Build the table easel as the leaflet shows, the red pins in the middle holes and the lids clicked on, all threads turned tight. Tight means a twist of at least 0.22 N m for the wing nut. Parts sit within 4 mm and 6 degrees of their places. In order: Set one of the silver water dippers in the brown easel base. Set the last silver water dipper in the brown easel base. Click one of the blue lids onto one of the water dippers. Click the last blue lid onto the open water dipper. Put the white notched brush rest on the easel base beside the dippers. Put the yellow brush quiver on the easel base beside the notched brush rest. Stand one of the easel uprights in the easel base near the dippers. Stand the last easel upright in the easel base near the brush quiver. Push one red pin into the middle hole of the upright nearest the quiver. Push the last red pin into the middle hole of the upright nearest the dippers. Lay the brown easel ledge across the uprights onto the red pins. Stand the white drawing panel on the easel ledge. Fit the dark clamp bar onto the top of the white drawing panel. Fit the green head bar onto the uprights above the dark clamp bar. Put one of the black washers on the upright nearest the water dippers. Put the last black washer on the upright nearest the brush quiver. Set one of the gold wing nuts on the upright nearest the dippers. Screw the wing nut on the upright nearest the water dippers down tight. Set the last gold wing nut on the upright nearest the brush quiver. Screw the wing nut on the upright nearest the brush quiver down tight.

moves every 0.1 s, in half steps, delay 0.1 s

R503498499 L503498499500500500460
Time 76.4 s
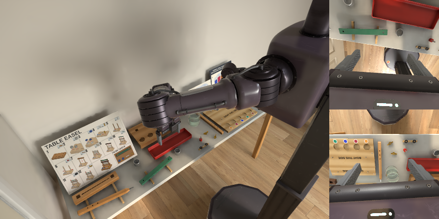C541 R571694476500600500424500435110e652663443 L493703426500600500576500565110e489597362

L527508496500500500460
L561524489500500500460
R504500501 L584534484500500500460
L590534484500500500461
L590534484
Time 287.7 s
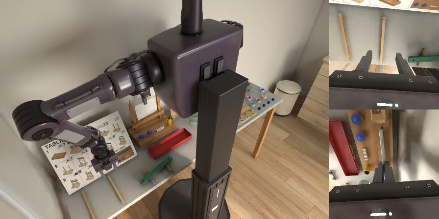C541 R455704499503600502442501581003e518605516 L418725390500600500581500558054e409592349

R496500494
R500498494
R506500496499500502500
R509504499498500506500
R508504503496500507500
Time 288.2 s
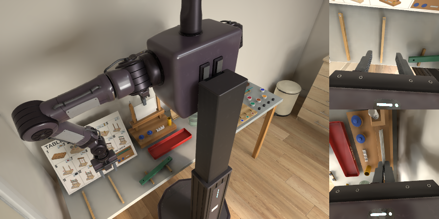C541 R454705498503600502442500581003e517606515 L417725390500600500581500558054e409592349

R508504503496500505500
hold
hold
hold
R504504501
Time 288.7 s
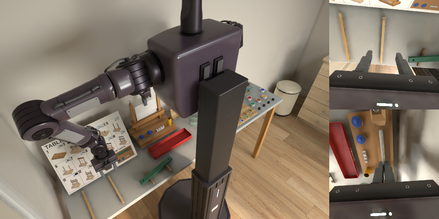C541 R455706498500600500442500581003e520606517 L417725390500600500581500558054e409592349

R506510502
R506512502
R504512501
hold
hold
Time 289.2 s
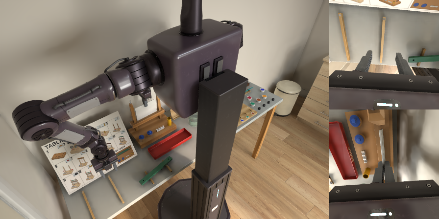C541 R455709499500600500442500581003e520608516 L418725390500600500581500558054e409592349

R504502499
hold
R504502499500500500512
hold
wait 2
R504494499
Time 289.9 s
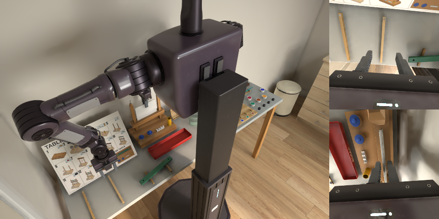C541 R455710499500600500442500581015e520608516 L418725390500600500581500558054e409592349

R504478499
R503460499
R503450499
R504454501
R504472499
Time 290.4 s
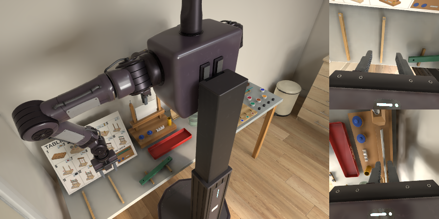C541 R455702499500600500442500581015e521604518 L418725390500600500581500558054e409592349

R503490499
hold
hold
R536498470500500500537
R570498444
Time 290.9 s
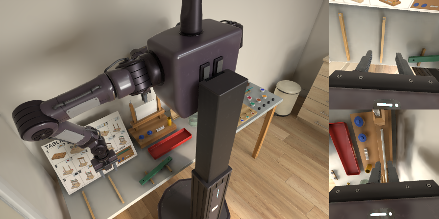C541 R456699498500600500442500581015e523603520 L417725390500600500581500558054e409592349

R584500440e538496524
R589504450e531490519
R592514472e543498521
R594526498e561506525
R592534517
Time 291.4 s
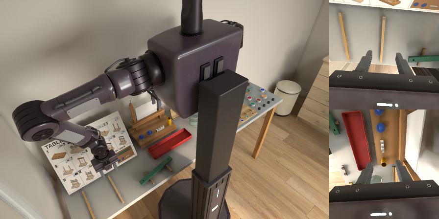C541 R477700486500600500442500581052e533602525 L418725390500600500581500558054e409592349

R591536529e582518520
R590536533
R591536531
R591536531
R589536531
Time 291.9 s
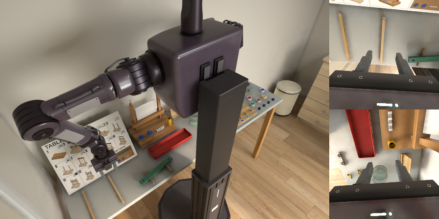C541 R502710493500600500442500581052e556605530 L418725390500600500581500558054e409592349

R589536531
R585534529
R553520518
R519506507
hold
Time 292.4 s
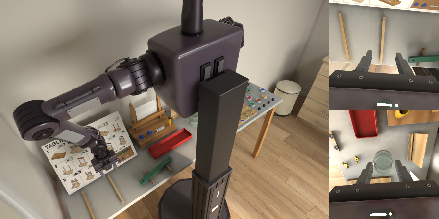C541 R523719501500600500442500581052e577605529 L418725390499600500581501558054e409592349

hold
hold
hold
B500498500
B500492500
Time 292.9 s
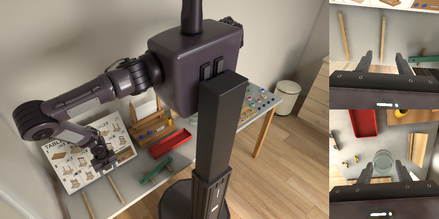C541 R523719501500600500442500581052e577605529 L417725390500600500581500558054e409592349

B500483500
B500474500
B500466500
B500459499
B499453499
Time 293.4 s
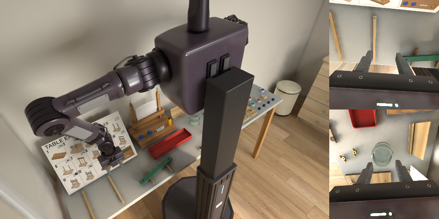C541 R531719507500600500442500581052e586605535 L426725396500600500581500558054e418592355

B499448500
B500443500
B500439500
B500437500
B499437499
